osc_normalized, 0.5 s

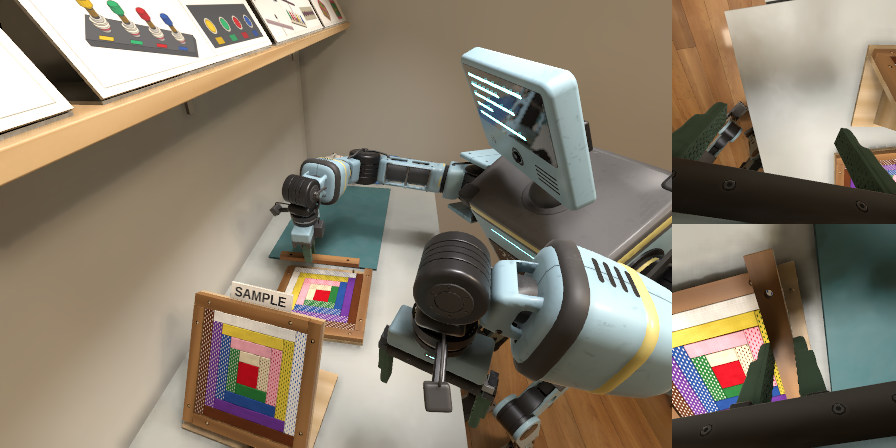R 584 -307 89, -5 -8 -100, -54 -83 10, 21. L 580 210 225, 0 -1 -100, 60 -80 0, 110. Base. Camera 779 404 666, -30 -78 -55, -92 38 -3

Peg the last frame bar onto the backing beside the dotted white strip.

[-0.107, -0.056, -0.154, -0.294, 0.200, 0.003, 0.72, 0.000, 0.000, 0.000, 0.000, 0.000, 0.000, -1.00, 0.000, 0.000, 0.000]
